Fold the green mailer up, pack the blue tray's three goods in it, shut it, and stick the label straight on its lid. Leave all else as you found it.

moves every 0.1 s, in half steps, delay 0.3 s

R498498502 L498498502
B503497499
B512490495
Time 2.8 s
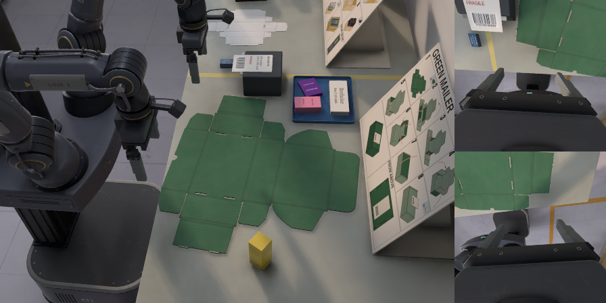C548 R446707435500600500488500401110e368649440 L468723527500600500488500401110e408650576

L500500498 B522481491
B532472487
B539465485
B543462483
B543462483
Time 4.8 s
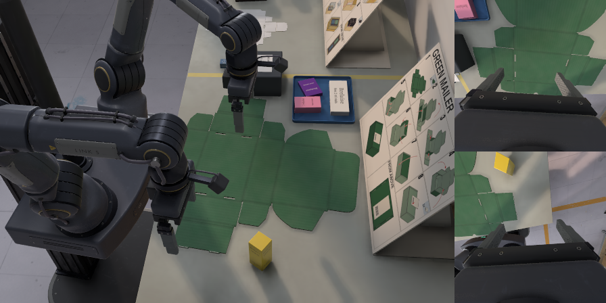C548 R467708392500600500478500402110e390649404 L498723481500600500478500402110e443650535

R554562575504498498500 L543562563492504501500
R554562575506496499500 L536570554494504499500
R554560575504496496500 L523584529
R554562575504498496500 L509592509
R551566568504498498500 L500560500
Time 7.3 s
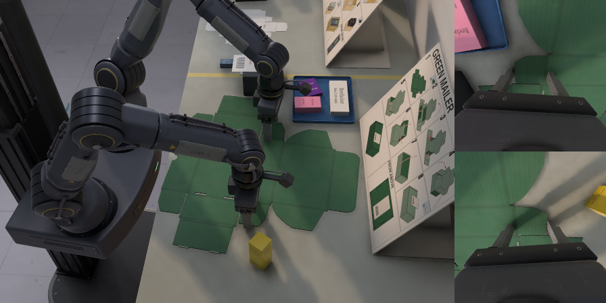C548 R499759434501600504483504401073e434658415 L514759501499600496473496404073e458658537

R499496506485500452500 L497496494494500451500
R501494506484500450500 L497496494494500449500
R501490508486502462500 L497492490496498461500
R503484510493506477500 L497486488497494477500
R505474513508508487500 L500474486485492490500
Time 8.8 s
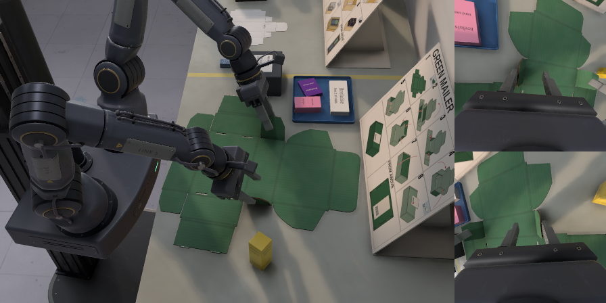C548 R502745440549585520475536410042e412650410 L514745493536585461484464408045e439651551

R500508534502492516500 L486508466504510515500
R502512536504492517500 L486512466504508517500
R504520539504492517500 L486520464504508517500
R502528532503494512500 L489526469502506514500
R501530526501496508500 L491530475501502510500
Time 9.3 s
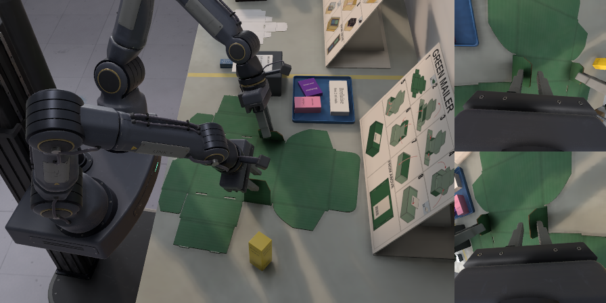C548 R503747448538588528479537409028e418652409 L511747485522588458479462410028e445652549

R500526518 L492526483
R499522510 L495520491
R498512504 L496512498
hold
hold
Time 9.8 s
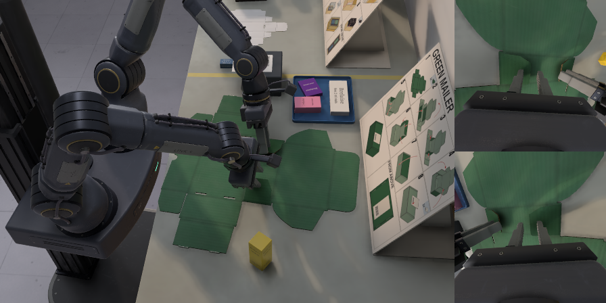C548 R504754455528591531480537409028e428656411 L509754478512591460480463410028e453655543

R496474483500502496500 L504474517498498496500
R494450463499504490500 L508450537497496490500
R488452442496508479500 L514452558496492479500
R479474433493510477540 L508474569497490475540
R434492460486502498540 L457492563511498493540
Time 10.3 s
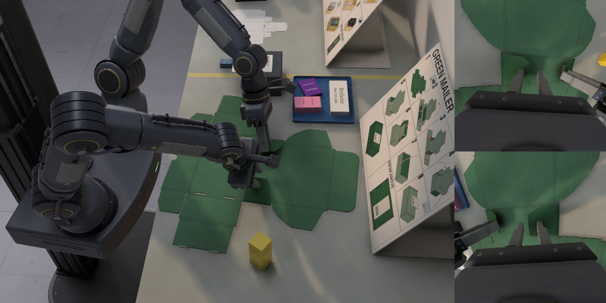C548 R504751453531590530480537409028e427655411 L510751481515590459480462410028e452655544

R390504497481494526540 L400504549528506515540
R377514506482494532540 L386514545532506522540
R381522501484498530540 L394522548528502521537
R388526495485500528540 L402526551524500519500
R388526493485500528540 L401526553524498519500
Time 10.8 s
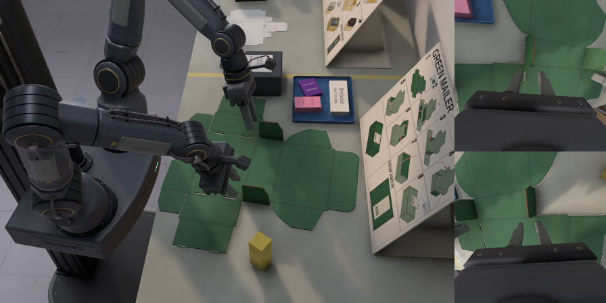C548 R487747444530593520479527406028e410650409 L498748496519593469479473406042e436650552

R390526491487502527540 L402526551524498519500
R398526492487502525527 L410526546522500517500
R437524501492500515500 L445524526513500512500
R479522508 L477522503506500505500
R501516508 L495516493
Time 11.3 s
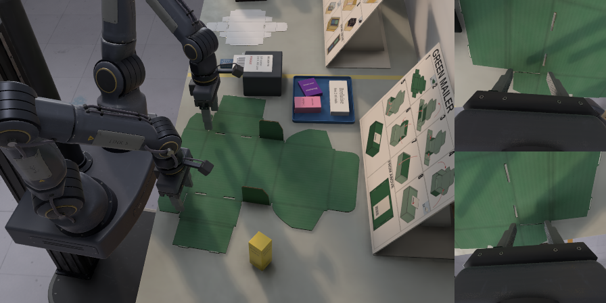C548 R456755442506600507473508404067e400648409 L472755510502600491483492402072e424648556

R503508508 L497508490
R501502510 L497502490
R501500510500500502500 L497500490500500504500
R499498508504500519500 L497498492504500519500
R499496506508500537500 L497496494508502535500
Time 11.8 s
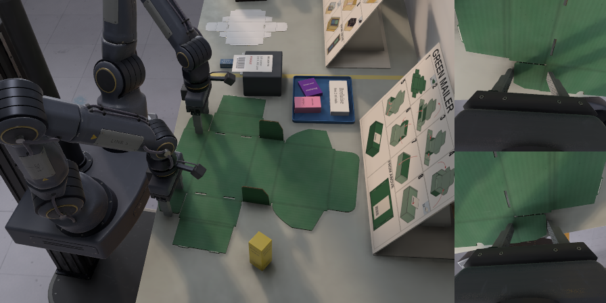C548 R452759444501600504473504404072e403648410 L467759511499600496483496402072e426648555

R501496506506500549500 L499496494513502546500
R501496508506498549500 L499496494515500548500
R501492510503496541500 L495492491514502540500
R499486512503494525500 L493486489507506523500
R496474514513492508500 L491474489490510513500
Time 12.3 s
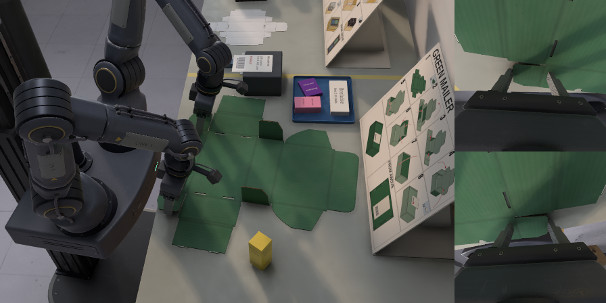C548 R451758445472596507473499404073e414650412 L466758511472596505483501401073e437650549

R496466516527490497500 L491464487475510509500
R498462520535492492500 L490462483465508506500
R500464520537494490487 L492464481463506506487
R500470520533496492500 L492470479467504506500
R500476518529498493476 L492476483469500507476
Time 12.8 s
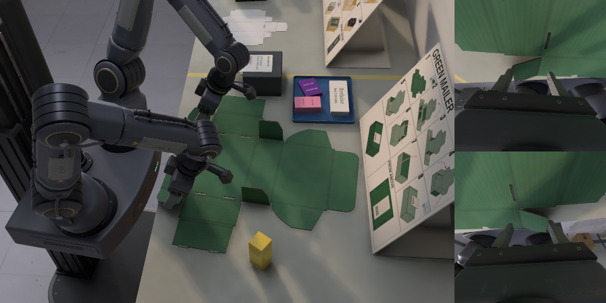C548 R451752446458590515481508402073e420652412 L465752509456590504476492403073e444652546

R500482520527500495500 L492482483473500507500
R500488520523502495468 L492488481477498503472
R505498523511508493500 L497498475488492497500
R511504525499514490489 L499506472497486492492
R513506530496512485500 L500508468500488486500
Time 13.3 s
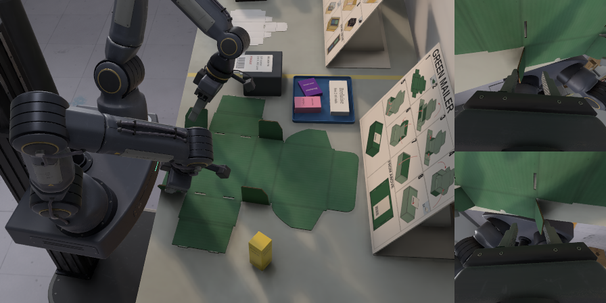C548 R451745452464585539484535408047e413651406 L463745504451585480475464410042e439651552

R511508531496510483500 L496508465498490484500
R510514533496508483500 L494512463496492481500
R510520535496508483500 L494520463496492481500
R508526533498506486500 L494526467495494487500
R505530525499504490500 L495528475497498492500
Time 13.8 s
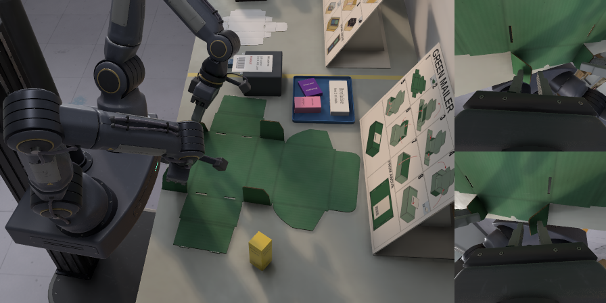C548 R455747459478588541480537409029e410650407 L463747496462588472480463409028e436650552

R502526516 L496526485
R499520508 L497522492
R500512504
L498504500
hold
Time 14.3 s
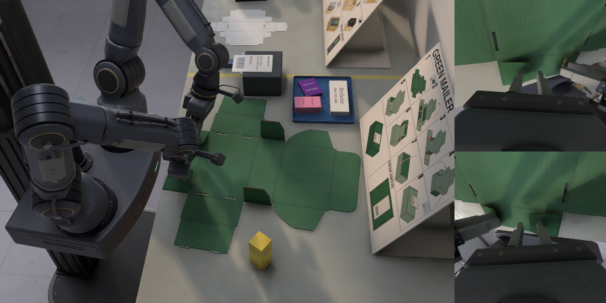C548 R457754466488591540480537409029e413650410 L462754489472591469479463410028e437650551

hold
R498474484502498504500 L502474516500500504500
R494450463503494510500 L508450535501502510500
R485452442504490519500 L510452557504508521500
R477468435503488523500 L515474566507510523500
R471462454486482500500 L550490536518502498500
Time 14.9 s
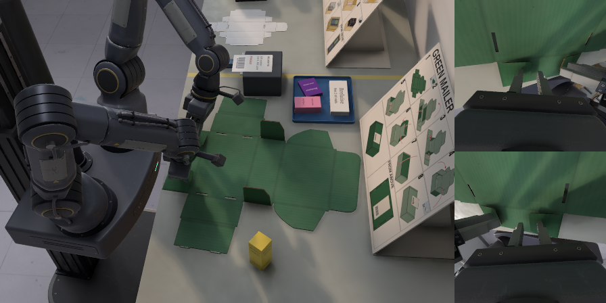C548 R457753465486590540480537409029e413650409 L462753490470590469480462410028e437650551

R462448482471474471472 L577500495525494471540
R455458491474458463500 L564508471524494467540
R455478487483442470500 L545514463517494474540
R457490485491436477500 L531520457512496479540
R455494485493434477500 L521522454512498481540
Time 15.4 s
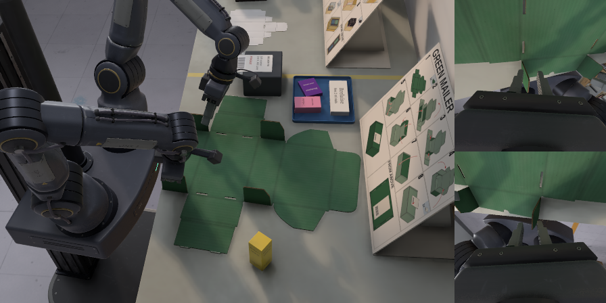C548 R450741453480594529493528404029e400648406 L473747500469593481479474406028e438650551

R462498478494440483500 L517522454510500481540
R471502473493448489500 L515520455510498481534
R475504469495450493500 L517522456510498481500
R475504469495450493500 L515522459510498483500
R477504469495452493500 L509522477
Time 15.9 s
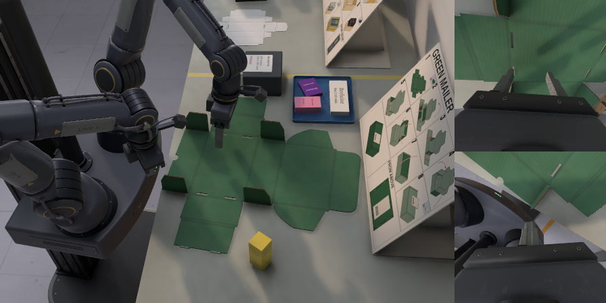C548 R439738449493599511552514415000e382649404 L482752488489599493478491403068e445651541

R477504471493452491500 L501520494500500496500
R479504473493452491500 L498514502
R481506474495454493500 L498508500
R492514479496464496500 L495506493
R505522489498478498500 L490506485
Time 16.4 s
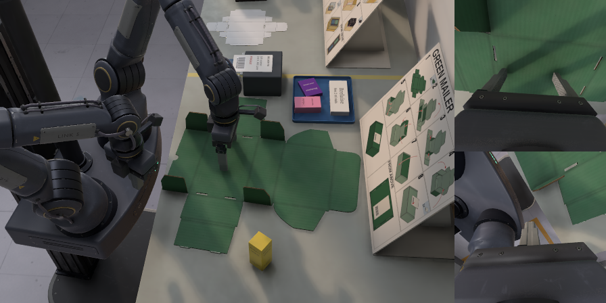C548 R433739440497600503585504448000e372651402 L485759480500600500479500402098e449653531

R513528493500484500500 L483506472
R515528496500488500500 L478506459
R508518497 L475506451
R502504500500498500500 L474506449
L473506451
